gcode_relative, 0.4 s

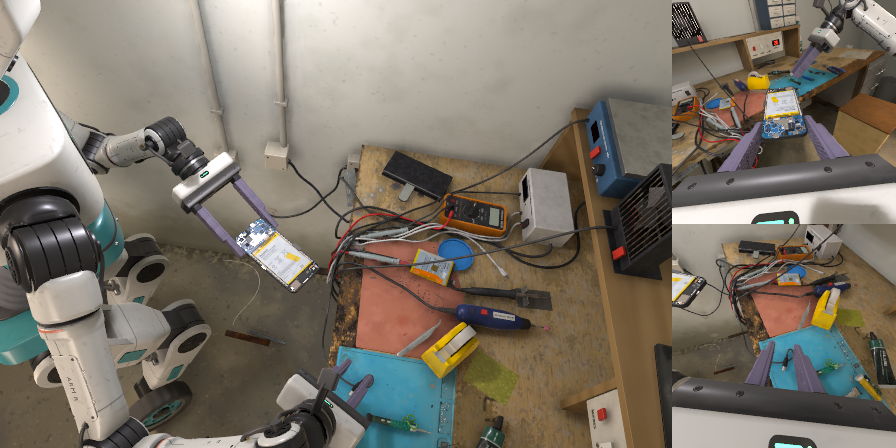R 340 -577 849, 67 20 -72, 28 -96 0, 34. L 338 -258 877, 19 -89 -41, -98 -21 1, 76. Camera 154 -689 1677, 35 39 -85, 80 -60 6

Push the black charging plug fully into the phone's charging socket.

T1 G91 G1 X-6.9 Y-11.5 Z-35.1 A-0.1 B0.1 C-4.4 S33.9
T2 G91 G1 X0.0 Y0.0 Z0.0 A0.0 B0.0 C0.0 S66.3
